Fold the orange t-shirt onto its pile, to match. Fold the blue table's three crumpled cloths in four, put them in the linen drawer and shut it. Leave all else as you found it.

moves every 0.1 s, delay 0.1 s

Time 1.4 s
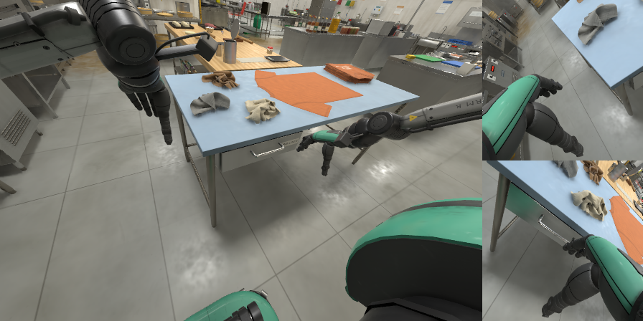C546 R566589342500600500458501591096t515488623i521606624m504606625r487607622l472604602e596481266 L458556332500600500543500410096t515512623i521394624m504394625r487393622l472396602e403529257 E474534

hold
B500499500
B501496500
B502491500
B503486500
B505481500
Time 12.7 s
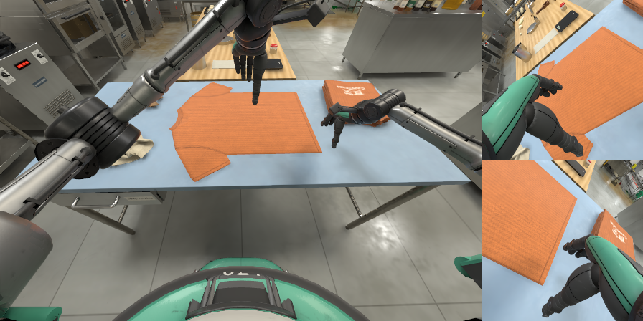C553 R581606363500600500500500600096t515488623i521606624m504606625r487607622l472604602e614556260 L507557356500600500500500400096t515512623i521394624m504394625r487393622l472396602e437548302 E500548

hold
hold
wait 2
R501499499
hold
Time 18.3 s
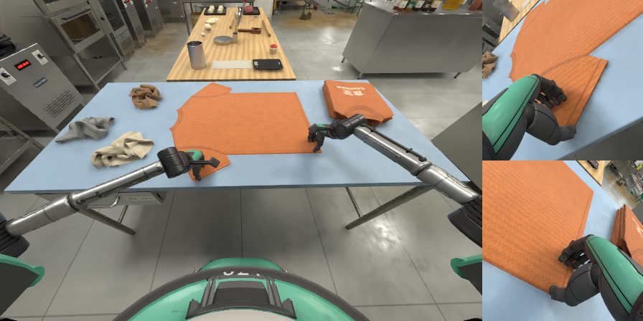C553 R578631371500600500498500600045t515517624i521576625m504576625r488578622l473580609e605567267 L458630338500600500501500400045t515483625i521424625m504424625r488422622l472420609e389572262 E500548

Rm500501500
Rm500501501 L500502500
hold
Rt500502501i500499501m500499501r500498500l500498500 Lt500498500i500501500m500501500r500502500l500502500
Rt500506500i500497500m500499500r500494500l500494500 Lt500495499i500502500r500506500l500507500
Rt501512498i500494499m500497499r500494500l500494500 Lt500491499i500504500m500502500
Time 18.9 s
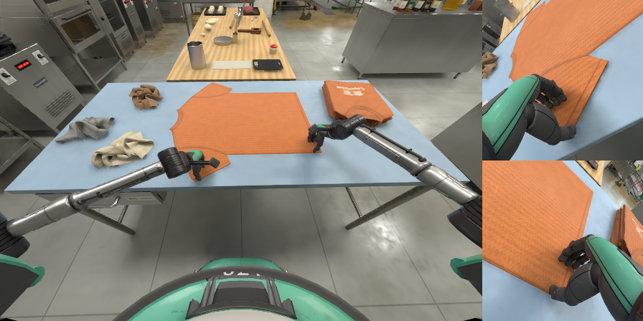C553 R578631371500600501498499600042t515519625i521576626m504576625r488575622l473577609e605567267 L458630338500600500501500400043t515481624i521424625m504424625r488425622l472423609e389573262 E500548

Rt501514497i500492498m500496499r500494500l500495500 Lt501489498i500505499m500503499r500504500
R500502500t500508499i500494500l500496500 Lt501490498i500506499m500504499r500503500l500502500
Ri500497500m500498500r500497500 Lt501491498i500506499m500504499r500503500l500503500
Rt500499501m500498501r500497500l500497500 Lt500497500i500504500m500503500r500503500
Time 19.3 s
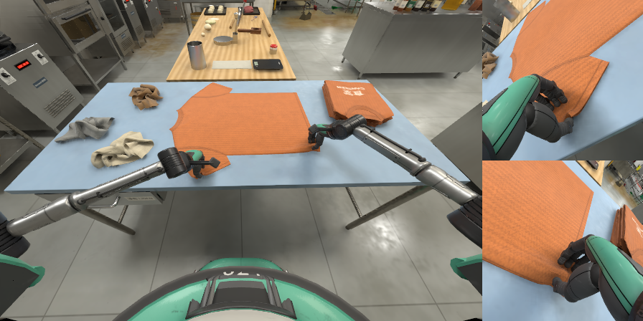C553 R578631371500600500498500600025t516530623i521569625m504572624r488569622l473571609e605567267 L458631338500600500501500400026t516469622i521430624m504428624r488430622l472428609e389573262 E500548

Rt500498501i500499500r500497500l500497500 Lt500499500i500503500r500503500l500503500
Rt500497501r500499500l500499500 Lt499501501m500502501
Rt499495501i500500501m500499501r500503500l500503500 Lt500499500i500503500r500502500l500502500
Rt499494501l500503500 Lt500497500i500504500m500503500r500502500l500502500
Rt500498501i500499501m500498501r500501500l500501500 Lt500494499i500505500m500503500r500502500l500502500
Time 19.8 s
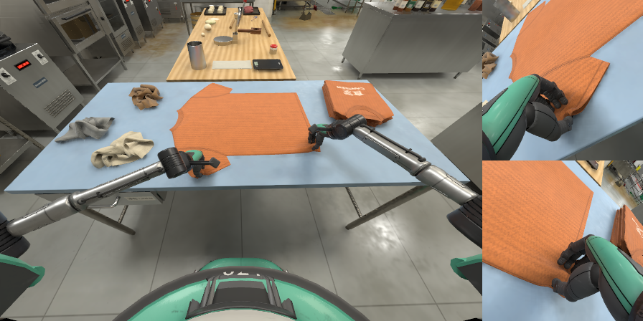C553 R578631371500600500498500600028t515527624i521569625m504570625r488569622l472571609e605567267 L458631338500600500501500400022t516468623i521432625m504431625r488433622l472431609e389573262 E500548

Rt500504500i500499500m500499500r500495500l500495500 Lt500492498i500506499m500504500r500502500l500502500
Rt501510498i500496499m500498499r500494500 Lt500495499r500503500l500503500
Rt501512497i500494498m500497499r500495500l500495500 Lt500500501i500502500r500503500l500503500
Ri500495499 Lt500503501m500501500r500503500l500503500
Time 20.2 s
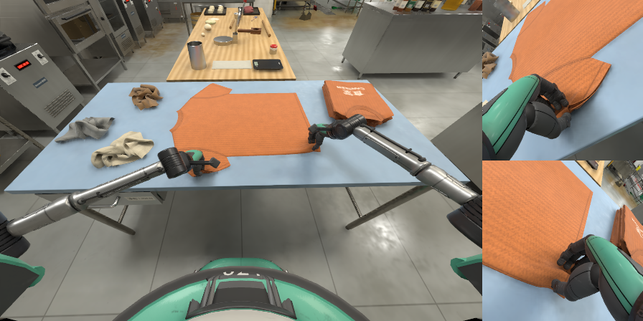C553 R578631371500600500498500600021t515531623i521567625m504568625r488565622l472567609e605567267 L458631338500600500501500400010t516461621i521437624m504435624r488437622l472434609e389573262 E500548

Rt500507498i500496499m500498500 Lt500503501r500503500l500503500
Rt500507498i500496499m500498500r500499500l500499500 Lt500501500i500501500m500501500
Rt501511496i500493498m500496499r500499500l500499500 Lt500496499i500503499m500502500
Rt501512496i500492498m500496499r500498500l500498500 Lt500493498i500505499m500503500
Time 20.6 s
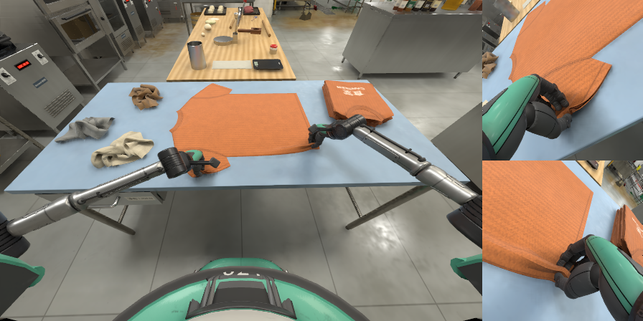C553 R578631371500600500498500600008t516541621i521562624m504564624r488563622l472565609e605567267 L458631338500600500501500400012t516464622i521438624m504436624r488440622l472438609e389573262 E500548

Rt501513495i500491498m500495499 Lt501486495i500508498m500505499
Rt502514494i499489497m500495499r500498500l500498500 Lt502483493i499510497m500506498r500501500l501501500
Rt502514494m500495499r500498500l500498500 Lt502484493i499510496m500506498r500502500l500502500
Rt502516492i499487495m500494498r500498500l500497500 Lt502484493i499512496l500502500
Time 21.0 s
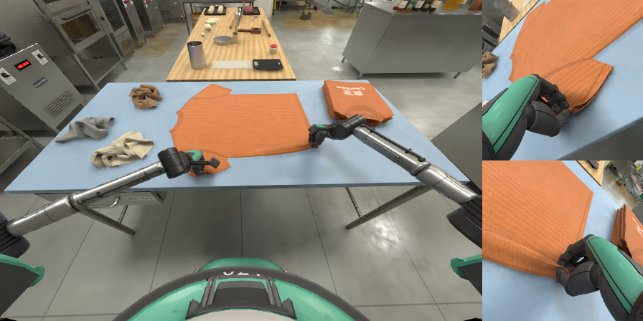C553 R578631371500600500498500600000t516546620i521560624m504561624r488560622l472562609e605567267 L458631338500600500501500400000t516456620i521441624m504441623r488441622l472438609e389573262 E500548

Ri500486495r500498500 Lt503482492i500513496m500505499r500502500l500502500
Rt503517491i500485495m500494498r500498500 Lt503482491i500514495m500506498r500502500l500502500
Rt503518491l501499500 Lt503480490i500516494m500507498r500502500l500502500
Rt502519490i499484494m500494498r500499500l500499500 Lr500502500l500502500
Rm501494498r500498500l500498500 Lt503479489r500502500
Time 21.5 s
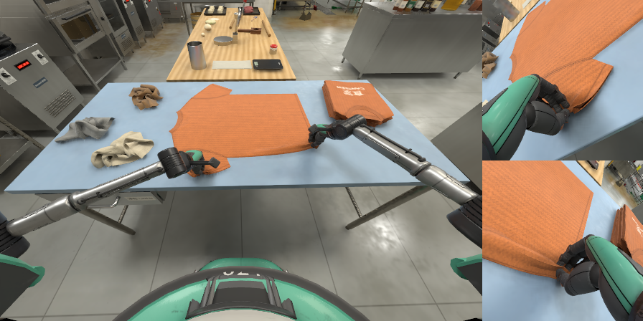C553 R578631371500600500498500600000t516547620i521560625m504559624r488557622l472559609e605567267 L458631338500600500501500400000t517454621i522441625m504444623r488444622l472442609e389573262 E500548

Rt502520490 Li498517494m501506498r500502500l500502500
Rm501494498 Lt502479489
Ri499483494 Lr500501500
Rm500493497l500499500 Lt502478489i498518493m500505498r500501500l501501500
Rt502520489r500499500 Lr500502500
Rt502521489i498482493m500492497 Lt503477488m500506498l500501500
R500501499 L499501499i500519493l500501500
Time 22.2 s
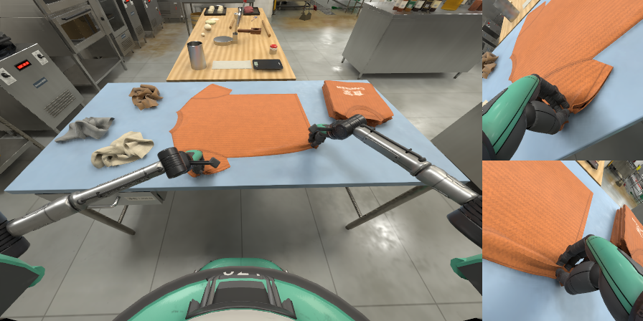C553 R578631371500600500498500600000t517547621i522560625m504558624r488555622l472557609e605567268 L458630338500600500501500400000t516454621i520441625m504446624r488447622l473445609e389573262 E500548

R500500499l500499500 L499500499l500501500
R501497498r500499500 L499498498t503477488l500501500e498496501
R501495496t503522489 L500495496t503477488i498520492m501506497r500501500l500501500e497495501
R500492494 L500492495l500501500
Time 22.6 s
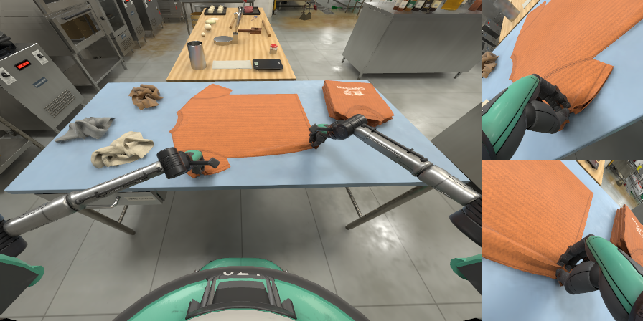C553 R578630370500600500498500600000t516547621i521560625m504558624r488554622l472556609e606566266 L457629337500600499501499400000t516453621i522441626m504446624r488448622l472446609e388571262 E500548

R500491493i499481493 L501491493t503477488m500507497
R500492493t503522488m501492497l501499500 L501492492l500501500
R500494491i499480492r500499500 L500495491r500501500
R501496489 L500497490498500500500t504477487i500521491
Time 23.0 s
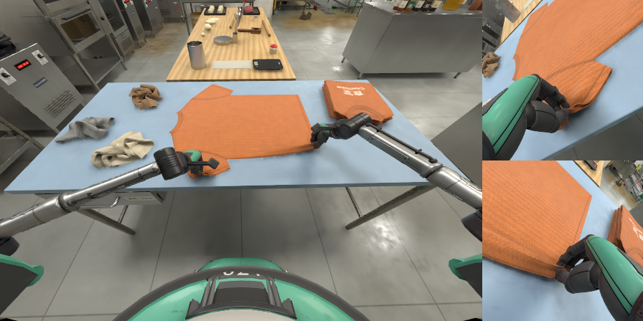C553 R578627367500600500498500600000t516547621i521560626m504557625r488554622l473555609e608565264 L458627334500600500501500400000t515453621i520441626m503446624r488449622l472447609e387570261 E500548

R500498488i499480492m500492496 L500497488497500500500l500501500
R500499487 L500498487497500500500
R500498486 L500498486497500500500i497521491m501506497
R501498484 L500498485497500500500
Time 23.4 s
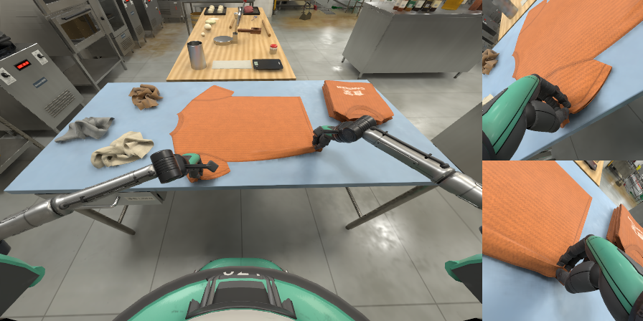C553 R578626361500600500498500600000t516547621i520560626m504557625r488553622l473555609e611563260 L458626328500600495501495400000t515452621i522441626m504448624r488450622l472448609e385569259 E500548

R501498484 L500498485497500500500t504478488
R501498483 L501499484496500500500
R501499482 L501499482496500500500
R500499482 L500499481496500500500i502522491
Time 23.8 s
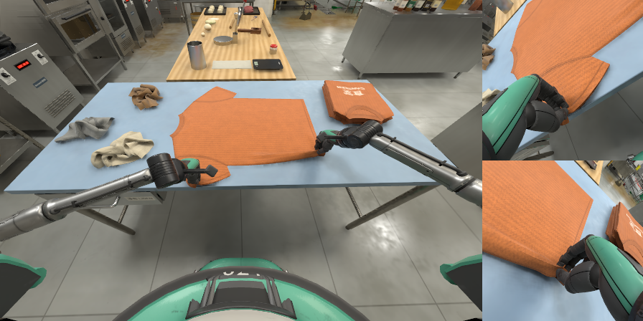C553 R578625354500600500498500600000t516547621i520560626m504557625r488553622l473555609e615561254 L458625321500600491501491400000t514452621i518440626m504448624r488450622l472448609e384568257 E500548

R500499482 L500499481497500500500
R501499481 L500499482497500500500
R501499480 L500499481497500500500t503487492i495512494r500501500
R500500480 L501499481496500500500t503488493i495509496
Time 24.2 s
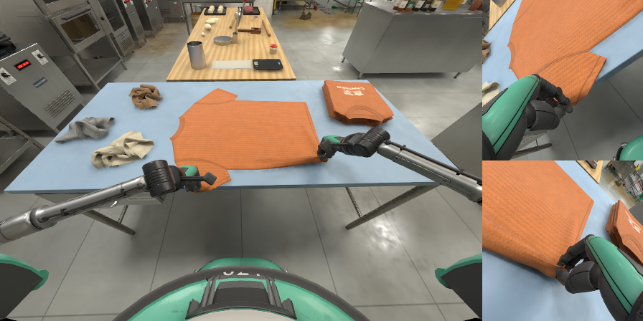C553 R578625346500600500498500600000t516547621i520560626m504557625r488553622l473555609e619557249 L458625313500599486501486401000t515442617i523451623m504450623r488450622l472448609e382567255 E500548

R500500481 L501499481496500500500
R501500481 L500500481497500500500i499511495r500499500l500499500
R501499481 L500500482497500500500i499512494
R501499482 L500499483m501505498
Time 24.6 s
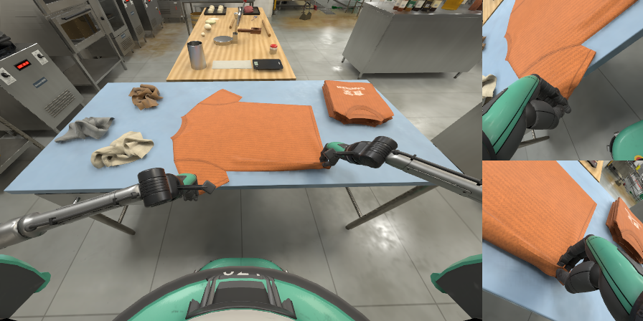C553 R579625338500600500498500600000t516547621i520560626m504557625r488553622l473555609e622552244 L458625305500598482501482402000t514441616i522451623m504449623r488450622l472447609e380566252 E500548

R500500484 L500499484498500500500t503496498i498508497m501503499
R500500485 L500500486497500500500t501503501i498502500m501500500e497495499
R500500487 L501500487t500510504i499499502m500498501
R501500489 L500500489498500500500t499515505i500497503m500497502
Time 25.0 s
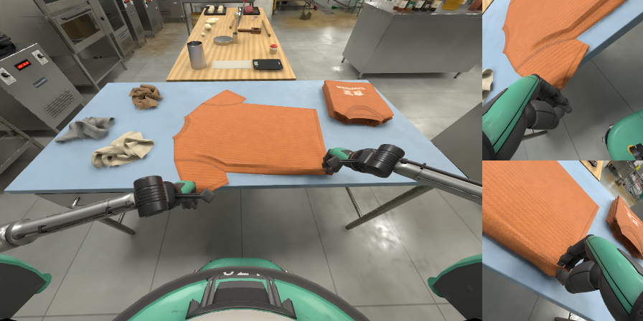C553 R579625332500600500498500600000t516547621i520560626m504557625r488553622l473555609e623548241 L458625299500598479501479402000t515442617i522450624m504449623r488449622l472447609e379564251 E500548

R500500491 L500500491t499514504
R501499494 L500499494i501498501m500497502
R500500496 L500500496t498512504i501497501
R500500498 Lt498512503
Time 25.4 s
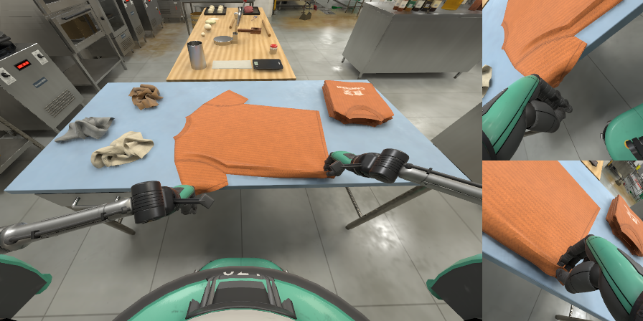C553 R579625329500600500498500600000t516547621i520560626m504557625r488553622l473555609e624545239 L458625296500597478501478403000t515446617i523450626m504451623r488449622l472447609e378563250 E500548

R500500499 Lt497512503i501496501
Lm499495502
Lt497511503i502495501
hold
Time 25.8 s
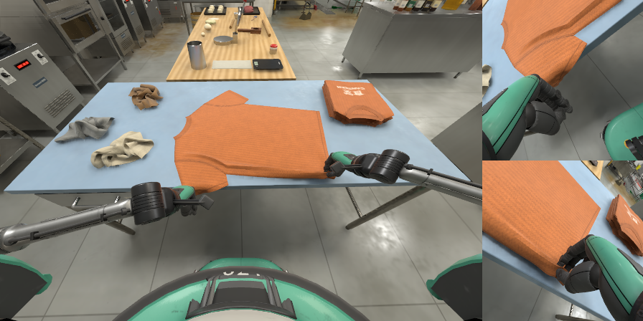C553 R579625328500600500498500600000t516547621i520560626m504557625r488553622l473555609e624544239 L458625295500597478501478403000t514448615i524451625m504452623r488449622l472447609e378563250 E500548

Lt496518504i502495502m500497503
Lt496518504
L500499500t497517503i500487502m500490501r500490500l500490500
L500498501t500514502i499485502m500482501r500484500l500486500
